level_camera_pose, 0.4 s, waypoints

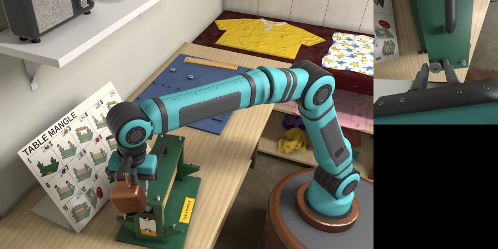R -124 732 658, 0 100 0, 99 0 -13, 33. Base. Camera 934, 1 61 79, 100 -1 0
R469683414500600500599500487033 B500500500

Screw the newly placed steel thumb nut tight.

R469683414501600500585500447013
